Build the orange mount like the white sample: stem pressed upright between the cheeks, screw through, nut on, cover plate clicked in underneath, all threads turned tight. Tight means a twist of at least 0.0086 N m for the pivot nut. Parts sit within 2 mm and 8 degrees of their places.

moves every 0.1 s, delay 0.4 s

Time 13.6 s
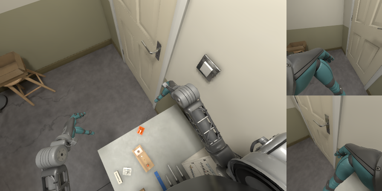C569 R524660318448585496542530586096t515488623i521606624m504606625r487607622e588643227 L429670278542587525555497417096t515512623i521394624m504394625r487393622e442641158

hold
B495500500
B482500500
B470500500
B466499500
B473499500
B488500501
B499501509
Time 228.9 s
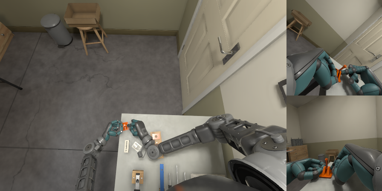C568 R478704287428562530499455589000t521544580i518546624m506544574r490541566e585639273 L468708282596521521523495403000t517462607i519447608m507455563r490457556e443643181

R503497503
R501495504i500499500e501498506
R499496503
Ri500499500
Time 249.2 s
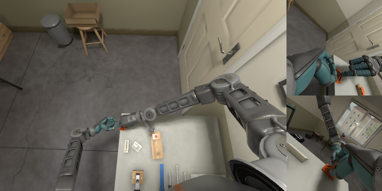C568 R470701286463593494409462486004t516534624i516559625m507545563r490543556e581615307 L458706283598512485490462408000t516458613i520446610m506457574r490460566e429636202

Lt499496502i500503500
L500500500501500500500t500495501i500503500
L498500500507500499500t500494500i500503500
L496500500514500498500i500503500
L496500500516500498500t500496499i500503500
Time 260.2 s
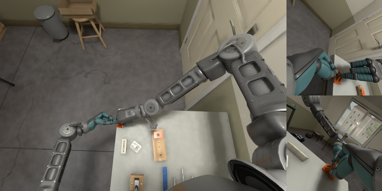C568 R470674284463593495408462488004t516534624i516560625m507545563r490543556e577587319 L459679283597512481490451414000t508454622i518453624m506456569r490459562e412632186

Lt504503501r500501503
Li500496501m500500502
Lt504501500i501499500r500500501
Lm500500499r500499499
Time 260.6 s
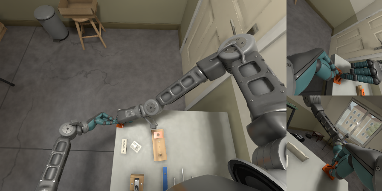C568 R470674284463593495408462488004t516534624i516559625m507545563r490543556e577587319 L459679283597512481490449415000t509456622i519454624m506456569r490459562e412631186

L500500499497500501500t504502500i501497501m500500499
L500500499493499501500t503507501i500493502m500500501r500500501
L500500500491499502500t503510502i500489503m500500503r500501503
L500500500491500502500i499490502
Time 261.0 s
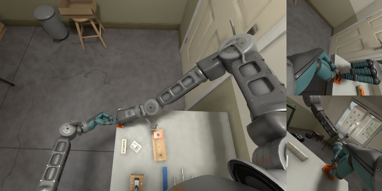C568 R470674284463593495408462488004t516534624i516560625m507545563r490543556e577587319 L459679283597512481490449415000t509455621i520453624m506456572r490460564e412631186

L500500499494500501500
Lt501501501i498498500
hold
Lt502499501i498501500
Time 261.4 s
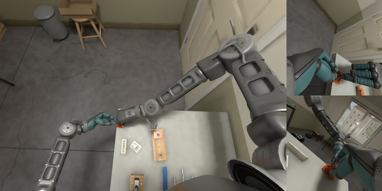C568 R470674284463593495408462488004t516534624i516560625m507545563r490543556e577587319 L460679283597512481492440420000t512462623i520445626m506456573r490460565e410630186

Li498504499
L501501500497500501500t501497500i499506499
L501501500495500501500t500496500
L501500500494500501500t501496500i500504499
L502500499495500501500t501496501i500502500
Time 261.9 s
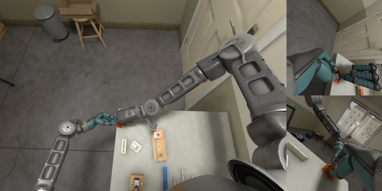C568 R470674284463593495408462488004t516534624i516560625m507545563r490543556e577587319 L459679282597512481492438422000t513464624i518442626m506456574r490460566e409629187

L502500499496501501500t501497500
L502500499497501500500t501495498i501505498m500500499r500500499
Rt498509497 L502500500498500500500t501494498i501506498m500500497r500500497
hold
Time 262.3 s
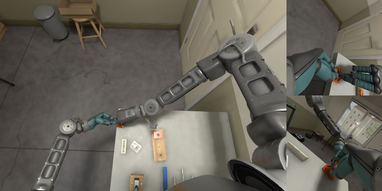C568 R470674284463593495408462488004t516534624i516560625m507545563r490543556e577587319 L460679283597512480493433426000t514461624i517448625m506456574r490460566e409629188

Lm500500497r500500497
Lm500500497r500499498
Lr500499498
L502501499501499501500t500495498i501504499
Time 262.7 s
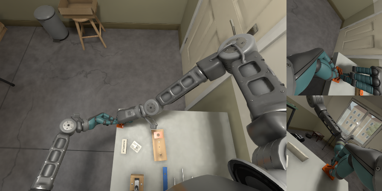C568 R470674284463593495408462488004t515534624i516560625m507545563r490543556e577587319 L460679282597512479493429429000t515460625i517449625m506456573r490460565e408628189

L504500498501498502500
L504500498504498502500i501503499e497498493
L503500499508499500500t501495498
L503500499520500496500i500502499
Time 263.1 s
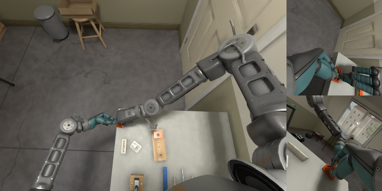C568 R470674284463593495408462488003t515534624i516560625m507545563r490543556e577587319 L460679282597512479493429429000t515460625i517449625m506456569r490459561e408628189

L503500499534500493500t501495499i500501500m500500501r500500501
L502500499543500491500m500500502r500500502
L502500499547500490500
L502500500549499490500i500502499m500500502
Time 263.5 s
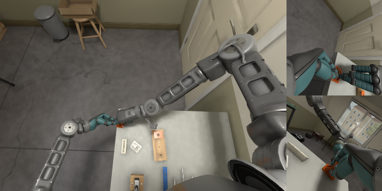C568 R470674284463593495408462488004t515534624i516559625m507545563r490543556e577587319 L461679282597515482496434425000t514461624i518450625m506456569r490459561e407628186

L501500500549499491500t501496499r500500501
L501500500545499491500t501497500i499500500
L501500500541500492500m500500501r500501502
L500501500528500494500t500496499i499499500m500500502
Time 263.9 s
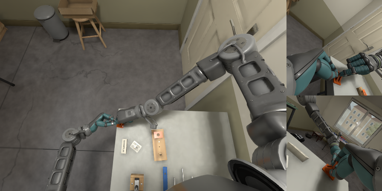C568 R470674284463593495408462488004t515534624i516559625m507545563r490543556e577587319 L461679282599512489491486401000t514459624i518450625m506456570r490459563e420637182

L499501501513500497500t500493498i501505498m500500501
L498501500492500502500t500494498m500500499r500500499
L498501499473500505500t500497499i500501500
Rt500508498 L499501498459500508500t500497499m500501500r500499500e476500451
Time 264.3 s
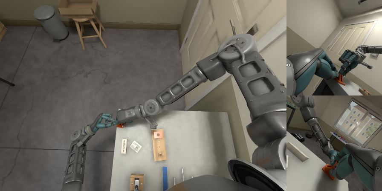C568 R470674284463593495408462488004t515534624i516559625m507545563r490543556e577587319 L461678282600503496495554416000t515459625i517448626m506456572r490460564e435641200

L500500499452500509500t501496499i500502499m500500501r500500501
L500500500450500509500t501494498i501506498m500500499r499500500
L500500501452499509500t501493498r500500498
L500500501455499509500m500500497r500500497
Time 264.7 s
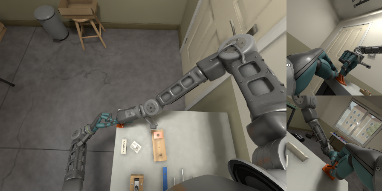C568 R470674284463593495408462488003t515534623i516559625m507545563r490543556e577587319 L460679283600505495493543410000t515459625i517449625m506456572r490460564e433641194

L500500500457500508500t501494498r500499497
L501500500464500507500m500500498
L502501499479499504500i501505498
L504501498494499501500t502494498
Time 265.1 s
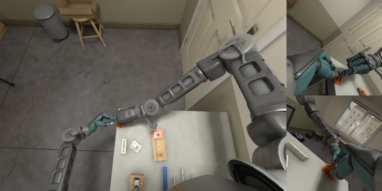C568 R470674284463593495408462488004t515534624i516559625m507545563r490543556e577587319 L460679283598513487492466406000t514459624i517448626m506456571r490459563e413633183

L504501498504500499500t502494498i501503499e500500498
L503501499513500497500t502495498
L503500499528500494500t501495498
L503500499540500492500
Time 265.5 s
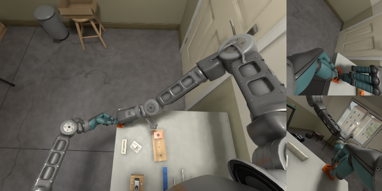C568 R470674284463593495408462488004t515533624i516559625m507545563r490543556e577587319 L461679282597515482497431428000t514459625i517449625m506456569r490459561e407628187

L502500499546500491500
L502500499548500490500i501505498
L501500499549499490500i500506498
Rt501509498 L501500499548499490500
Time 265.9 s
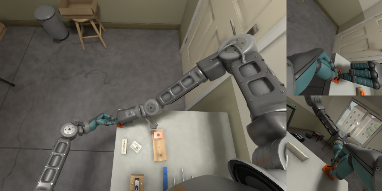C568 R470674284463593495408462488004t515533624i516559625m507545563r490543556e577587319 L461679282598514485493453412000t514458624i518449626m506456569r490459561e413633182

L501500500544499491500t502496499
L500500500535499493500t501495499i501508497
L498500500521499496500i501504499
L497501500503499499500t501494499i501505499
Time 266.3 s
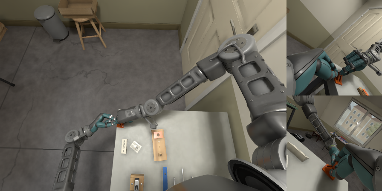C568 R470674284463593495408462488004t515533624i516559625m507545563r490543556e577587319 L461679282599509492491512401000t513458623i518448626m506456569r490459561e427640185

L498501500482500503500
L499500500466500506500e481502456
L499500499456500508500
L499500500451499509500
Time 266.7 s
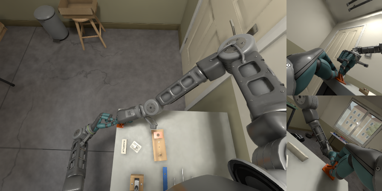C568 R470674284463593495408462488004t515534624i516559625m507545563r490543556e577587319 L461679282600503495495558419000t514458624i517449626m506456569r490459561e435640201

L497500501450499510500
L496500501453499509500
L495502502461499507500t501495498i501506498
L497503501470499505500
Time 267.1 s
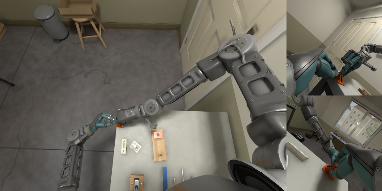C568 R470674284463593495408462488003t515534624i516559625m507545563r490543556e577587319 L460679282599508492491519402000t514458624i517447626m506456569r490459561e427640187

L499502500483499503500
L499501500t501496498
Li500505498
Li501505498
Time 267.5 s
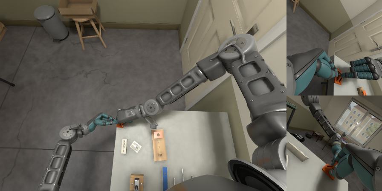C568 R470674284463593495408462488004t515534624i516559625m507545563r490543556e577587319 L459680283598514485494453412000t514458624i517448626m506456569r490459561e411631184

hold
Li501504499
L503499498495499501500t501496499
L506496497488497502500
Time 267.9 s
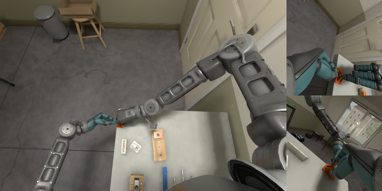C568 R470674284463593495408462488003t515534624i516559625m507545563r490543556e577587319 L458680283598515484496440420000t514458624i517448626m506456569r490459561e408629186

Rt502509497 L507496497489496502500
L507498498
L507500498510500498500
L504500498527500495500t501496499
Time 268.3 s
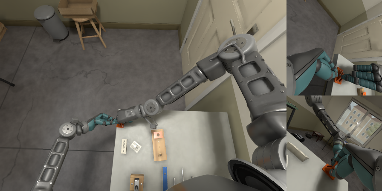C568 R470674284463593495408462488003t515534624i516559625m507545563r490543556e577587319 L459680282598515484497436423000t514458624i517447626m506456569r490459561e408629185

L503500499539500494500i501506498e534525481
L502501499544500494500i500504499e549531488
L502501499547500493500t502497499i501506498
L502502498549500492500t502496499i500504498
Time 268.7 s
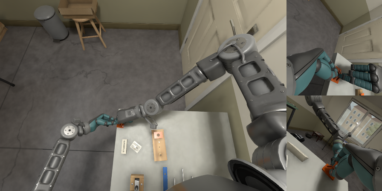C568 R470674284463593495408462488004t515534624i516559625m507545563r490543556e577587319 L461679282598515487499440420000t514458624i518448626m506456569r490459561e407628184

L501502498550499492500i500505498
L501501499547499493500t502495499i500508497
L501501500540499494500i500506498
L500501500525500496500t501495499
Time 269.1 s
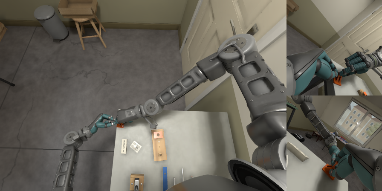C568 R470674284463593495408462488003t515534623i516559625m507545563r490543556e577587319 L461679282599511495495499400000t513458624i518449626m506456569r490459561e424639179

L498501500508500499500
L497501499486500502500i501507498
L498500499468500505500
L499500499458500506500t502495499
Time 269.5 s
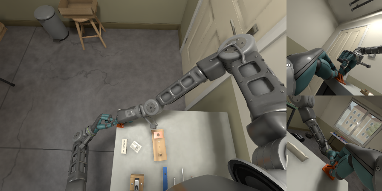C568 R470674284463593495408462488003t515534623i516559625m507545563r490543556e577587319 L461679282600502500499557418000t514458624i516447626m506456569r490459561e437642195

L500500500454500507500
L500499501453500507500i501506498
L500499500453499507500t502496499
L500500501454499506500i501505498m500500501r500500501
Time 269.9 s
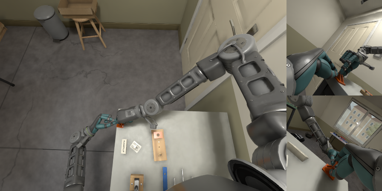C568 R470674284463593495408462488003t515534623i516559625m507545563r490543556e577587319 L460679282600506498496533406000t513457624i516447626m506456569r490459561e435643191

L500500500459499506500t502495498
L501500501465499505500
L503500500479500503500t502496498m500500499r500500499
L504501499494500501500
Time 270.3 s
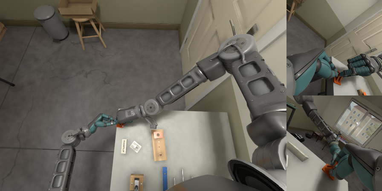C568 R470674284463593495408462488003t515534623i516559625m507545563r490543556e577587319 L460679282599514490497458409000t513458625i517447626m506456569r490459561e417635179

L504501498513500498500
L503500498529500495500i501504499
L503500498540500493500t502496499e527518485
L502501499545500493500t502497499
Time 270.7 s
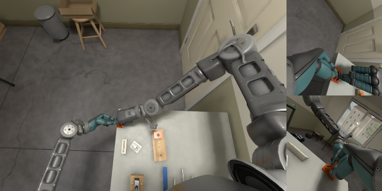C568 R470674284463593495408462488003t516534623i516559625m507545563r490543556e577587319 L461679282598515486500431427000t513458624i517448625m506456569r490459561e410631183

L501501499548499493500t502497499i501508497
L502501499550499492500t502496499i501505498
L501501499550499492500i501507498
L501500500546499493500i500505499
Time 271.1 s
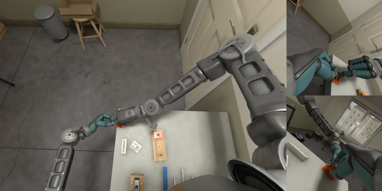C568 R470674284463593495408462488004t516534623i516559625m507545563r490543556e577587319 L461679282599513491496468405000t513457624i517447626m506456568r490459561e417635179

L501500500537499494500t501496499
L499500500522500497500i500505498
L498501500504500500500t500494499i500506498
L498501499482500502500t501494499
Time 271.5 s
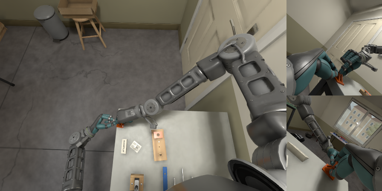C568 R470674284463593495408462488003t516534623i516559625m507545563r490543556e577587319 L461679282600506499497538407000t515457624i518449626m506456568r490459561e433642186

L499501499466500504500t501497500i500502500m500500501r500501501
L499500499457500506500t501496499i500504499m500500502r500501502
L499500500453499507500t501495498i501505498m500500502
L500499500452499507500i501506498
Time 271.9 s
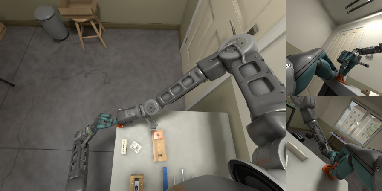C568 R470674284463593495408462488004t516534623i516559625m507545563r490543556e577587319 L461678282600503500498556417000t514459625i517449625m506456568r490459561e437642198

L500499501453499507500t502494498i501506498e455477489
L500499502455499506500m500500499r500499499e447468506
L500500500460499505500t502495498m500500498
L500501499467500505500r500499499
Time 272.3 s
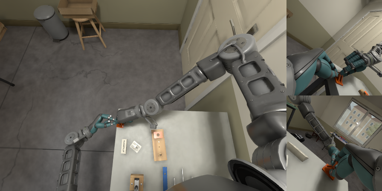C568 R470674284463593495408462488003t516534623i516559625m507545563r490543556e577587319 L460679282599511495495496400000t514458625i516448626m506457570r490460562e429641181

L504501499482500503500r500500499
L505501499497500500500i501505499
L505501498516500497500t501495499i501504499
L504500498532500495500i501507498
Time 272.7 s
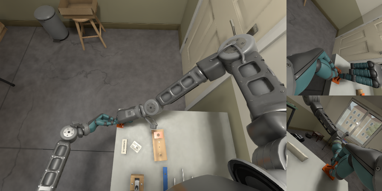C568 R470674284463593495408462488003t516534623i516559625m507545563r490543556e577587319 L460679282598514487499439421000t514458624i517448626m506456569r490459562e410630182

L503500498541500494500
L502500499544500493500t502497499i500502499
L501500499547499493500m500500501r500500501
L501501499550499492500t502495499i500504499
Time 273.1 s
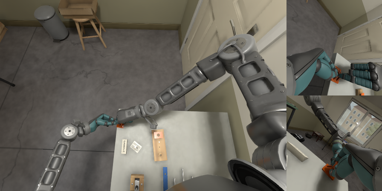C568 R470674284463593495408462488003t516534623i516559625m507545563r490543556e577587319 L461679282598515488498443418000t514457624i517450625m506457569r490459561e409629183

L501501499550499492500
L501500500546499493500m500500499r500500499
L501501500535499494500i501506498
L502501500519500497500i501506498
